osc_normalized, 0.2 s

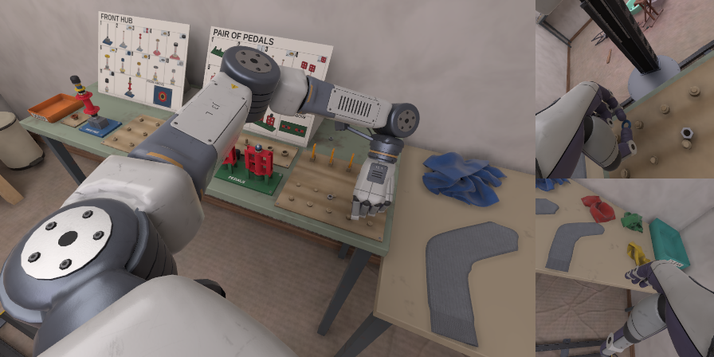R 426 -441 254, 0 0 -100, 100 0 0, 96, tips 15 -12 123, 21 106 124, 4 106 125, -13 107 122, -28 104 102. L 518 197 29, 0 0 -100, 91 41 0, 4, tips 18 -33 106, 18 -60 108, 6 -44 65, -10 -41 58, -21 -40 53. Base. Head 47 46. Camera 105 59 534, 47 51 -72, 74 -68 0

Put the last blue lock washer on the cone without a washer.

[0.000, 0.000, 0.000, 0.000, 0.000, 0.000, -1.00, 0.000, 0.000, 0.000, 0.000, 0.000, 0.000, 0.000, 0.000, 0.000, 0.000, 0.000, 0.000, 0.000, 0.000, 0.000, -0.039, 0.125, 0.234, 0.001, -0.003, 0.046, 0.98, 0.000, 0.000, 0.000, 0.000, 0.000, 0.000, 0.000, 0.003, 0.010, 0.003, 0.000, 0.009, 0.000, 0.000, 0.000, 0.000, 0.000, 0.000, 0.000, 0.000]
